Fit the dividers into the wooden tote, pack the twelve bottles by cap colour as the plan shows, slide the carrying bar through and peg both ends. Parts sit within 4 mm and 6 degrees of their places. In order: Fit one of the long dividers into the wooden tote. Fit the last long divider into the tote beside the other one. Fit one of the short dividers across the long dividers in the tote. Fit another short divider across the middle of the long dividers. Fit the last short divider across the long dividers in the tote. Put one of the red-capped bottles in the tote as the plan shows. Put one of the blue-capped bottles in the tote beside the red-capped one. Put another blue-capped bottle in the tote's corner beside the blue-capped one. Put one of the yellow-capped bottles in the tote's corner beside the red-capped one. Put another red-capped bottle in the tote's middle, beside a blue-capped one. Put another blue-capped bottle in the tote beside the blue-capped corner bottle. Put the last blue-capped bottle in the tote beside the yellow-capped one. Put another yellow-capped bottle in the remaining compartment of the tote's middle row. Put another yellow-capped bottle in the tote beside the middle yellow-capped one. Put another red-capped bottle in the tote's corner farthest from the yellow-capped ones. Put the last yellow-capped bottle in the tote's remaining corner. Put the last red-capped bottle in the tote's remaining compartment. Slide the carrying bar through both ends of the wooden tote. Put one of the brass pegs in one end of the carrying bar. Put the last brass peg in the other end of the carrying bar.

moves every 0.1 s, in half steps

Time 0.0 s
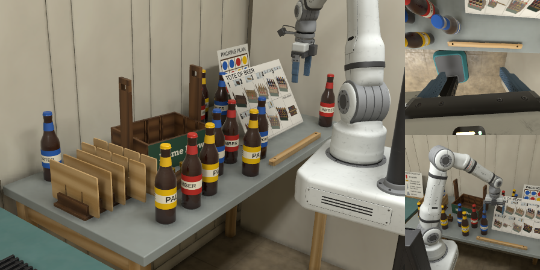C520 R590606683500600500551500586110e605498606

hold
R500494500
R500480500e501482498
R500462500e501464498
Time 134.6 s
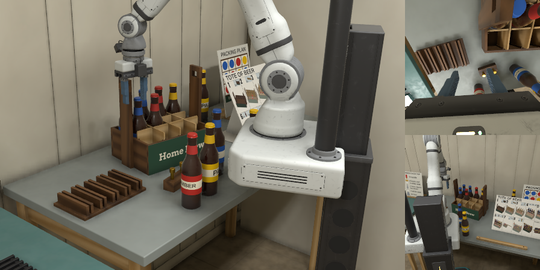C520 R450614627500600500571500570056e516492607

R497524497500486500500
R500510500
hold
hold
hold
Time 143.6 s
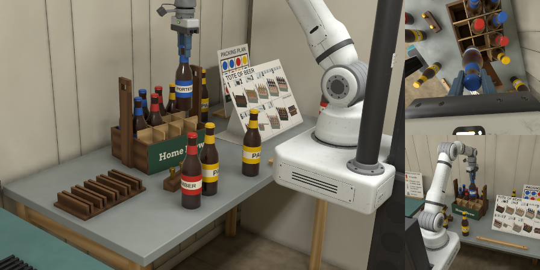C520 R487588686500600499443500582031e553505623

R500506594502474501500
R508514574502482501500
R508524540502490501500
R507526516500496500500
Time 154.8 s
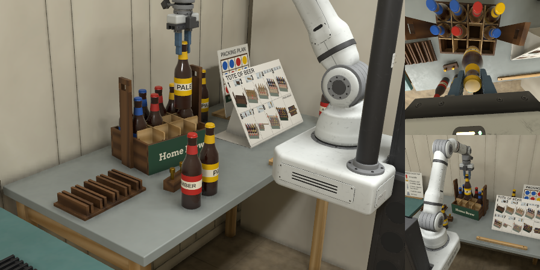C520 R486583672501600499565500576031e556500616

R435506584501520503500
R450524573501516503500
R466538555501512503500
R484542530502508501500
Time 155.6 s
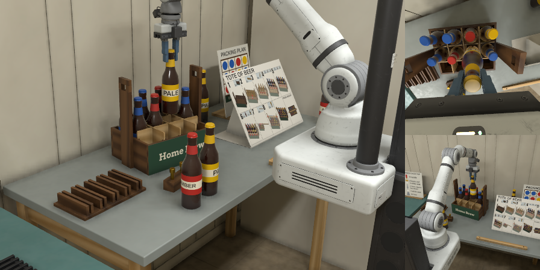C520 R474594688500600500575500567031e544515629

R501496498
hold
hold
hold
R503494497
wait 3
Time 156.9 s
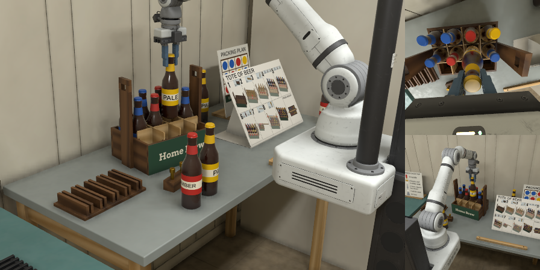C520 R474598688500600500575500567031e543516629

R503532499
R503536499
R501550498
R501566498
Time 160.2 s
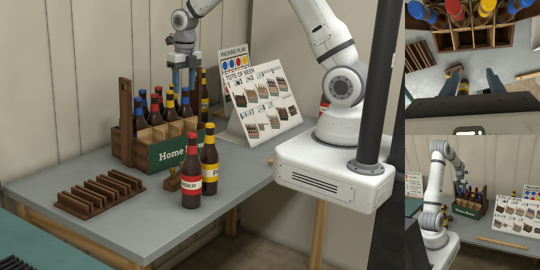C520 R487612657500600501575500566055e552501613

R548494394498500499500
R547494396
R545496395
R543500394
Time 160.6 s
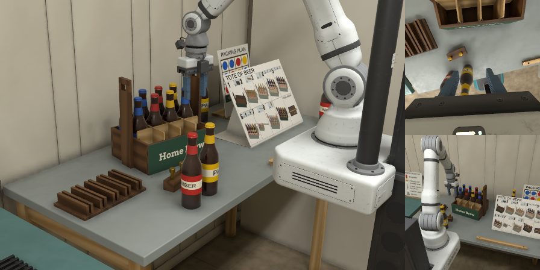C520 R497611635500600501575500566055e561493602

R546502393
R544506399
R540512408
R533518427
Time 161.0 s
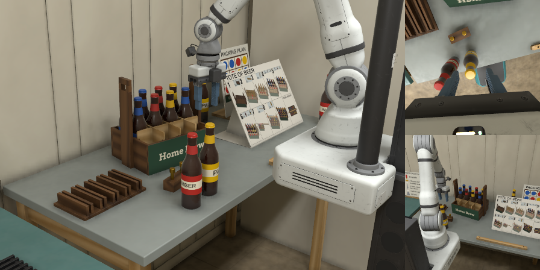C520 R507613612500600501575500566055e568489592

R521522450
R511520472
hold
hold
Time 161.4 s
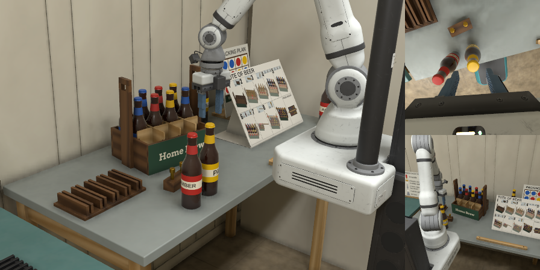C520 R509616607500600500575500566055e568488590

hold
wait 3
R499500502
hold
hold
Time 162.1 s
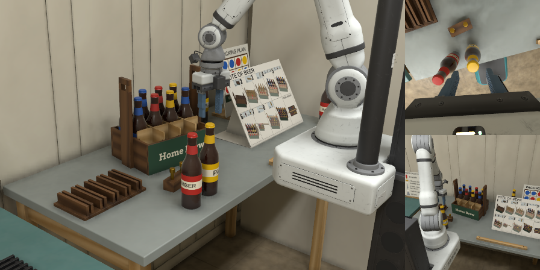C520 R508616607500600500575500566055e568488590

hold
R502522501
R501546503
R500562504
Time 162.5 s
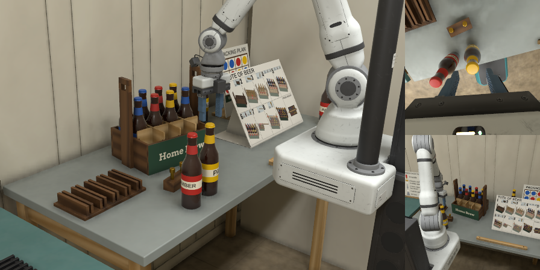C520 R509619607500600500575500566055e565490591

R499564502
R500558500
R501548498
R500528500
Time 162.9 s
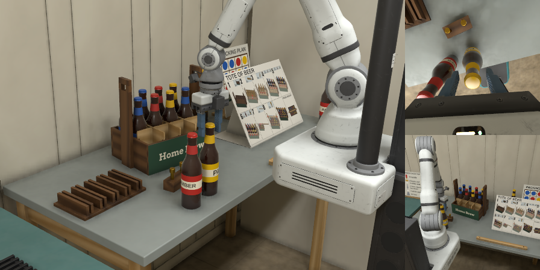C520 R508632608500600500575500566055e555494594

hold
hold
R502498501500500500460
R500500500500500500460
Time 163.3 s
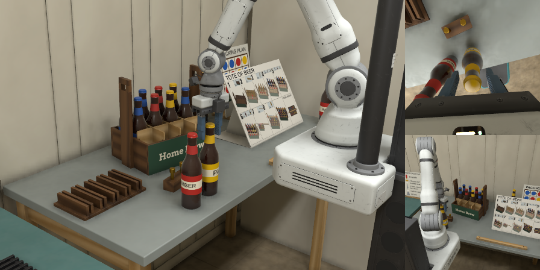C520 R509633608500600500575500566055e554495595

R500500500500500500460
hold
R500500500500500500460
R500500500500500500464
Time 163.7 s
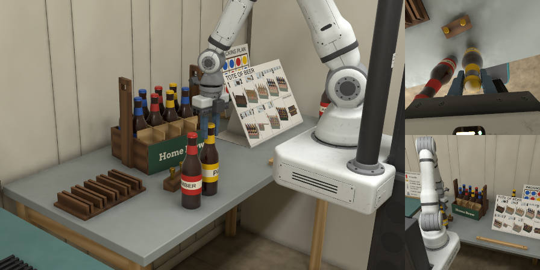C520 R508634608500600500575500566031e554495595

hold
hold
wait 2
R500480500
R498460506
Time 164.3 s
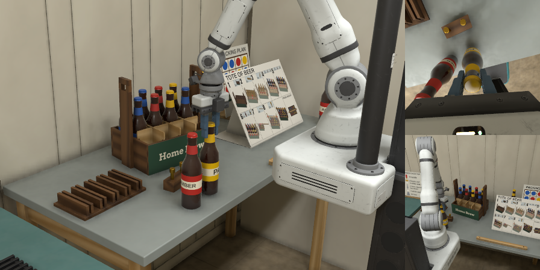C520 R509633608501600500575500566031e555495594

R491438522
R488426542
R477422564
R472426577
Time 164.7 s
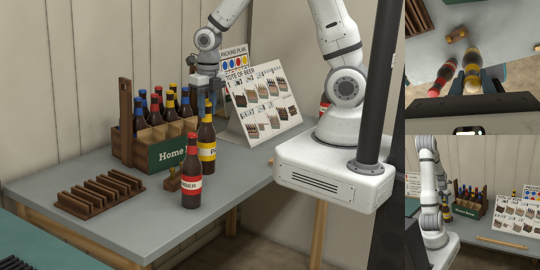C520 R506619616501600500575500566031e563491595

R469434585
R470438589
R469442591
R469444591
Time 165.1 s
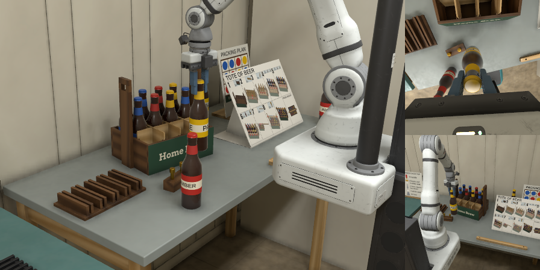C520 R500607633501600500575500566031e565491600

R468446593
R468448593
R467450595501500503500
R467454595
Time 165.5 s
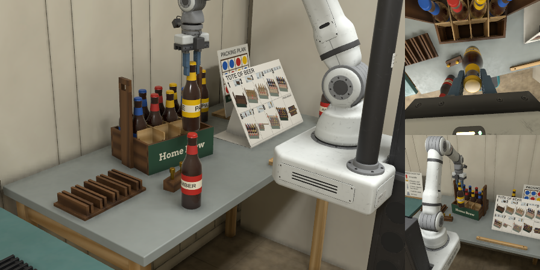C520 R493595655500600499575500566031e561494607

R468460593
R470468587
R476480572
R483494555
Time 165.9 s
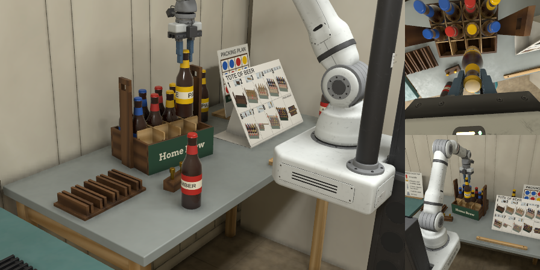C520 R487590672500600500575500566031e556500616

R490510531
R496520511
R500516500
hold
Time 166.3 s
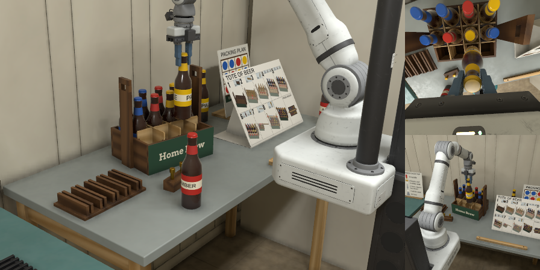C520 R486594675500600500575500566031e554503619

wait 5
R503494499
hold
hold
R501496498
hold
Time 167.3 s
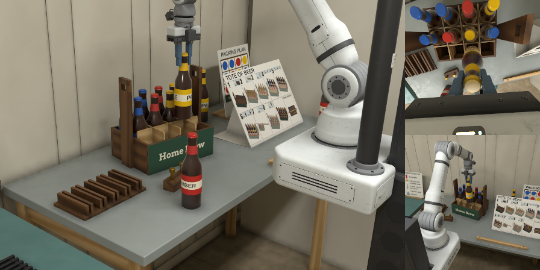C520 R486594675500600500575500566031e554502619

R501504498
R500518500
R500530500
R500532500
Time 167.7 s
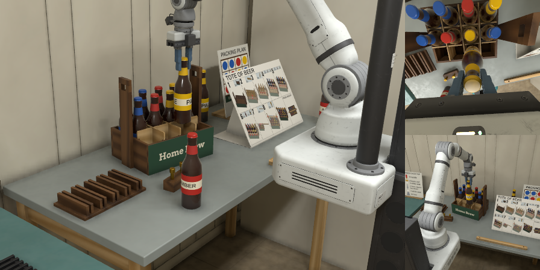C520 R486599675500600500575500566031e553503620

R503532499
R503532499
R503544499
R500558500
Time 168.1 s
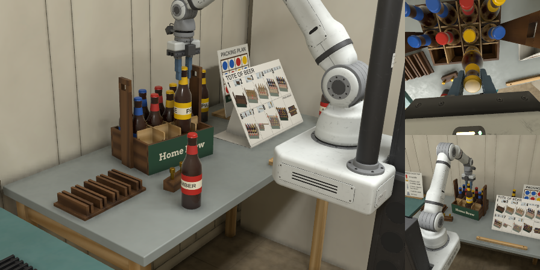C520 R486608675500600500575500566031e551506622

R501572498
R501574498
R503572499
R503566499
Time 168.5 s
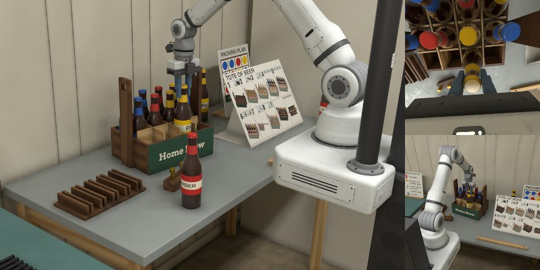C520 R486623675500600500575500566031e546511625

R501552498
R501538498
R501520498
R503506499
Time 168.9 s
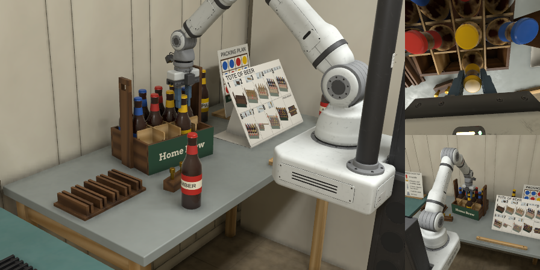C520 R486631674500600500575500566031e543515628

hold
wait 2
R502502501501500498515
hold
hold
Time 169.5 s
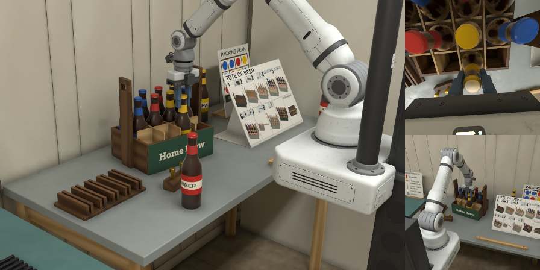C520 R486631674500600500575500566031e543515628

hold
hold
hold
R501488498
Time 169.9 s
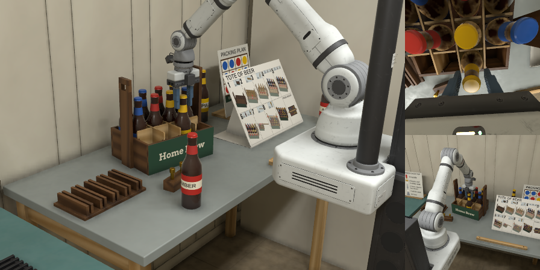C520 R486631675500600500575500566046e543515628

R500466500
R500448500
R500440500
R501444487
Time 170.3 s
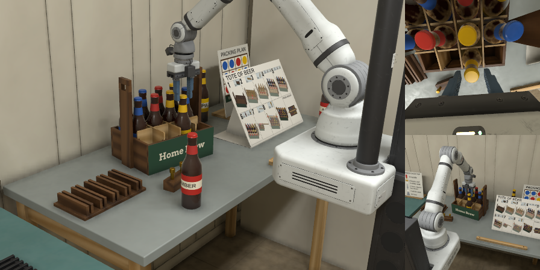C520 R487622674500600500575499566046e545511626

R502452467
R508464436500500500503
R511472412
R513478396498500499505
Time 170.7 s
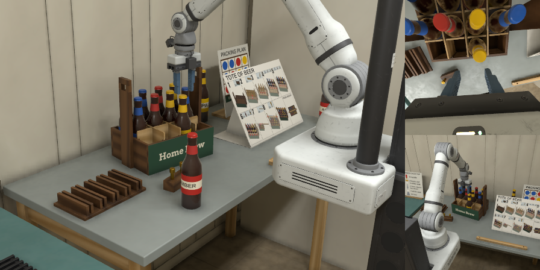C520 R488614663500600501575499566049e550504617

R514484387
R513488385500500500504
R513488385
R513490385
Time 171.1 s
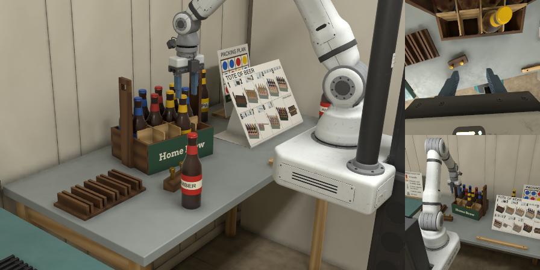C520 R490612640500600501575499566055e555497605

R515494385
R513496385
R513498383
R513500383
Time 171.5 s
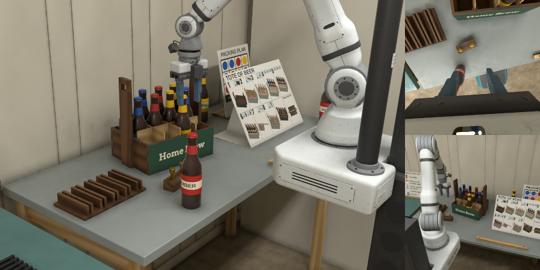C520 R493611616500600501575499566055e560492594

R513504385
R512506391
R511512399
R510518418
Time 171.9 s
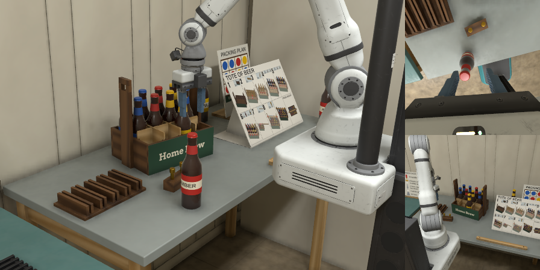C520 R495612596500600501575499566055e562490585

R505522442
R502520468
hold
R501502498
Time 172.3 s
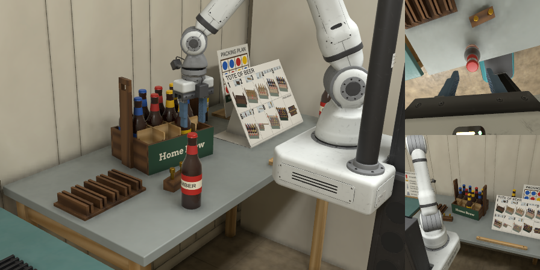C520 R496616585500600501575499566055e561491583

hold
hold
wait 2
R499500502
hold
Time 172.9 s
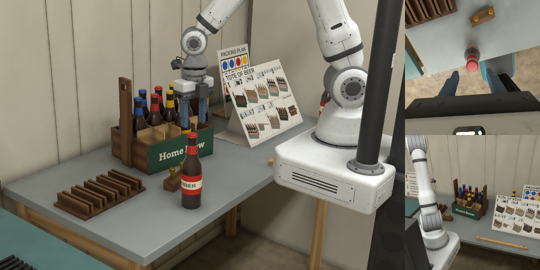C520 R496616586500600500575500566055e561491583

hold
hold
R497522501
R497544503
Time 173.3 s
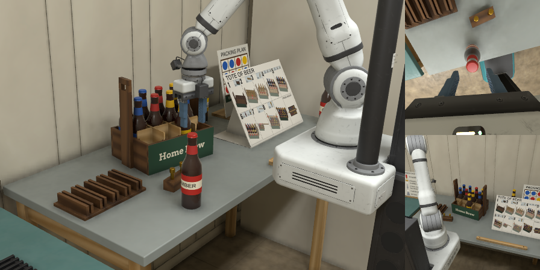C520 R496617586500600500575500566055e559491583

R497562503
R499564502
R503560499
R503548499
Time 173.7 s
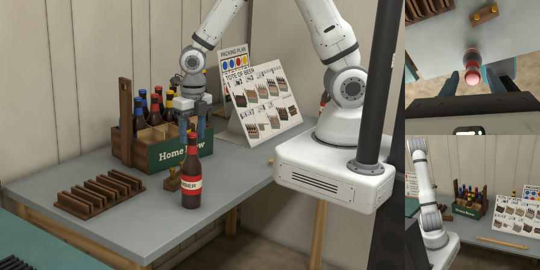C520 R495630586500600500575499566055e550496583

R500528500
hold
hold
R500498500499500502460
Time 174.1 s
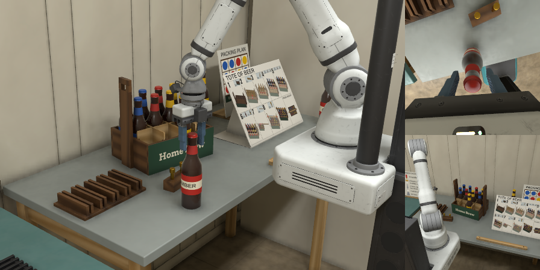C520 R495633586500600500575500566055e547498584

R500498500498500499460
R500500500498500499460
R500500500500500500460
R503500499500500500460
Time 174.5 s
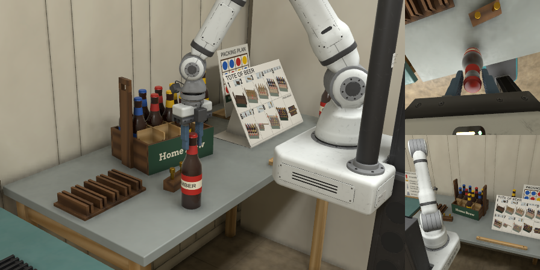C520 R495633586500600500575500566033e547498584

R501498498500500500467
hold
hold
hold
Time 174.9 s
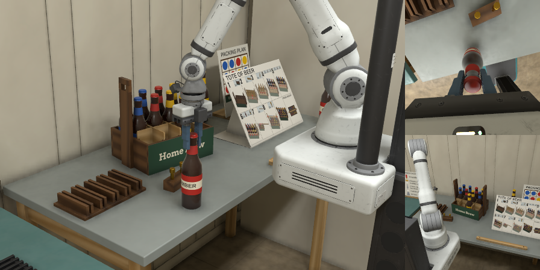C520 R495633586500600500575500566031e547498584

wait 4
R501498498
hold
hold
R500476500
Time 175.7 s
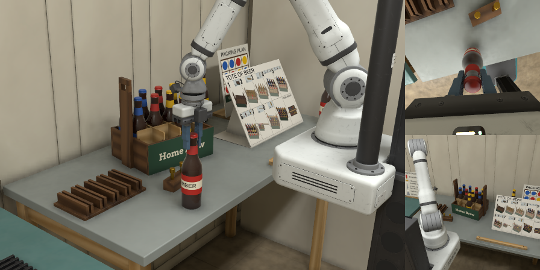C520 R495633586500600500575500566031e547498583

R499454502
R492428514
R485412528
R472406549
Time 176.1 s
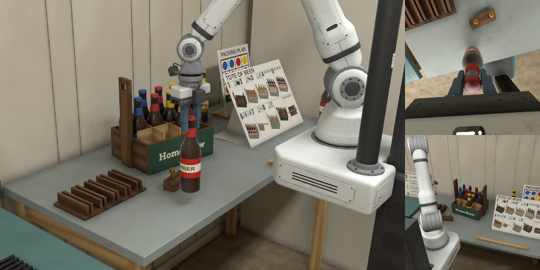C520 R493619590501600499575500566031e555493584

R464412565
R457424578
R452434584
R451442588
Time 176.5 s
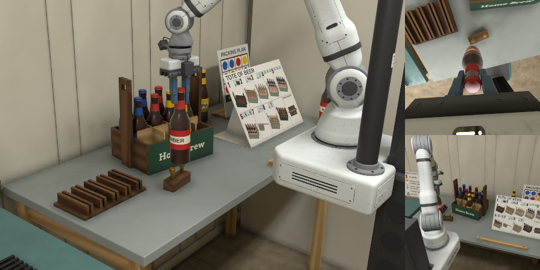C520 R485604606501600499575500566031e559492589

R449446592
R447450593
R446456595
R446460595
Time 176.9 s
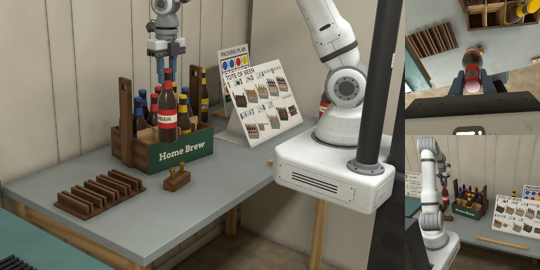C520 R474594625501600499575500566031e554495597

R447464597
R448470596
R449476592
R457488578
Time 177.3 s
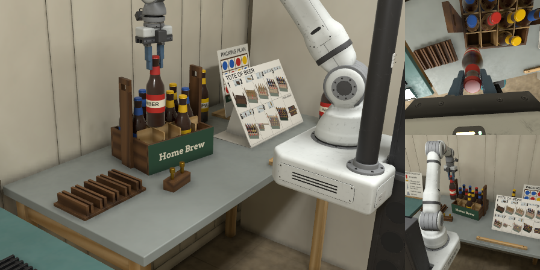C520 R463589644501600499575500566031e545503606

R466502560
R481516533
R492522514
R499516502
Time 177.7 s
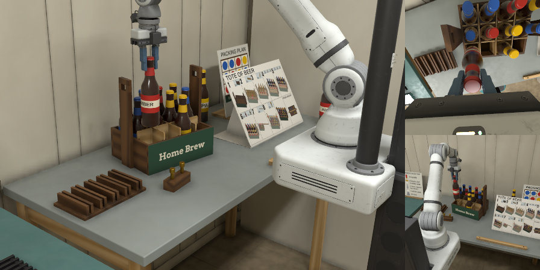C520 R460593651500600500575500566031e540509611

hold
hold
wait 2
R503510499
R503524499
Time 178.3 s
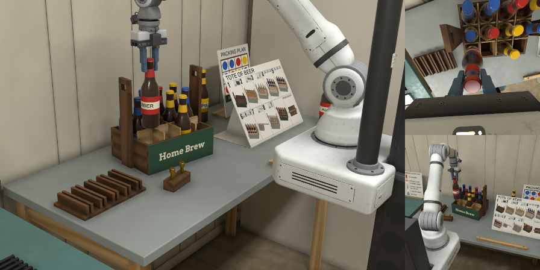C520 R460594651500600500575500566031e539509611

R503534499
R501532498
R501532498
R503536499
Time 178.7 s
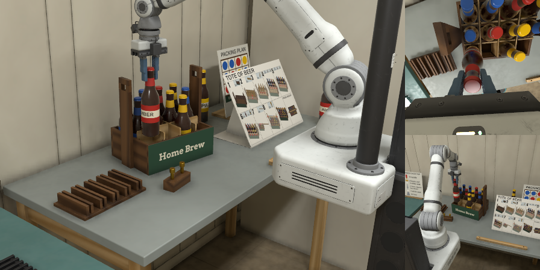C520 R460602651500600500575500566031e538511612

R502552501
R502566501
R500574500
R503574499
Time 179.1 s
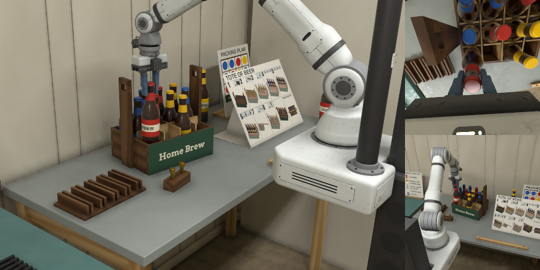C520 R460613651500600500575500566031e534515614

R501568498
R503560499
R501544498
R503528499
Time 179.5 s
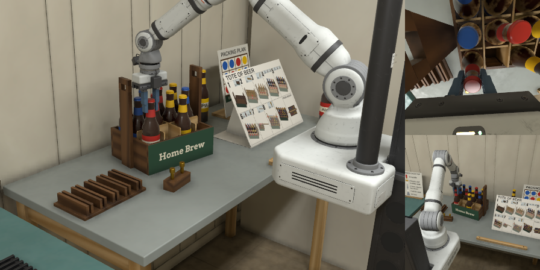C520 R460629651500600500575500566031e530520616

R503512499
hold
hold
hold
R500500500500498500515
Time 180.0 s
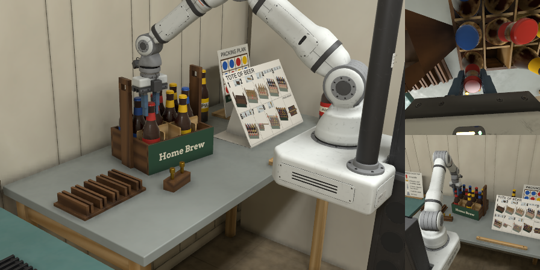C520 R460631651500600500575500566031e529521616

hold
hold
hold
hold
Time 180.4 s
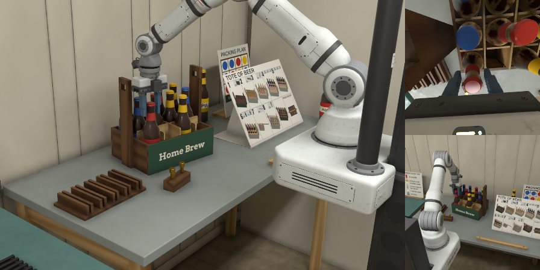C520 R460631651500600500574500567046e529521616

hold
R501496498
R500478500
R500458500
R501434503500502500500
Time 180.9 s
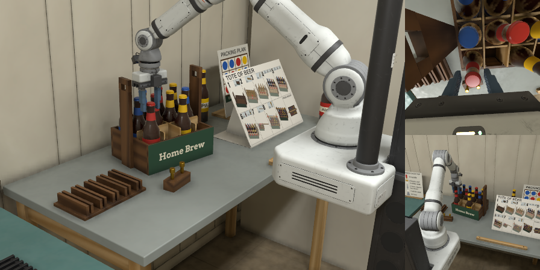C520 R460625651500600500574500567046e530520616

R506420507500504500500
R515414527500508500500
R528420550500514500504
R538434573500518500500
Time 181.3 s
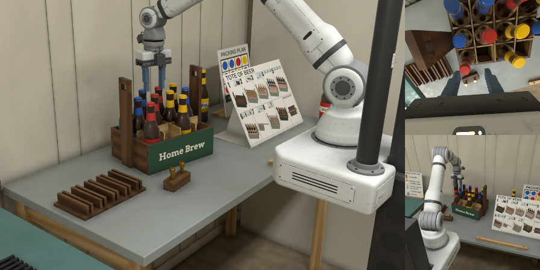C520 R464608658500600500579500561050e537513616

R542446585500518500504
R548458592500520500500
R549464594500522500500
R550472597500524500500
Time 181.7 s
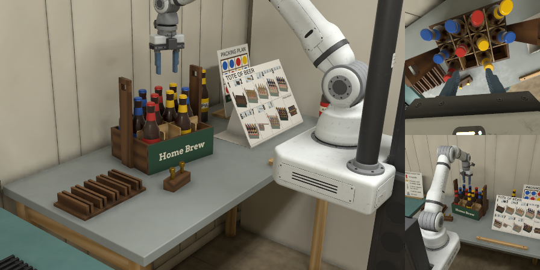C520 R473600677499600499587501549052e543512623

R550476597501524498503
R550480599501524498500
R552484598500524500500
R551488599500524500500
